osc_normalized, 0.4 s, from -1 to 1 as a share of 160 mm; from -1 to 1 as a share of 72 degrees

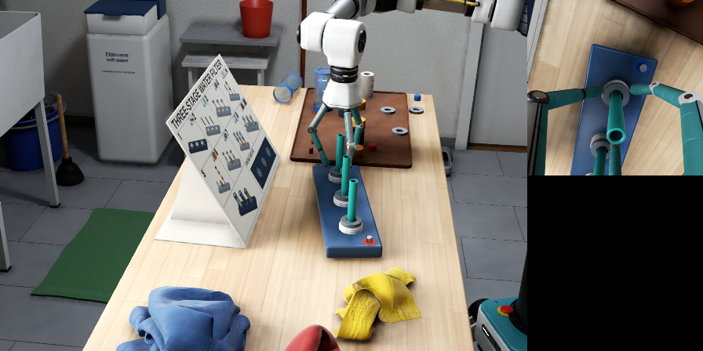R 581 -40 887, 0 0 -100, -90 43 0, 46, tips 0 -28 199, 26 16 199, -26 15 200. Base. Camera 1021 1438 1642, -16 -88 -46, -98 18 0

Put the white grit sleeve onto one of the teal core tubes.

[-0.031, -0.076, 0.496, 0.001, 0.000, -0.007, 0.39, 0.000, -0.006, 0.000, -0.006, -0.006, 0.000, 0.000, 0.000, 0.000, 0.000, 0.000, 0.000]
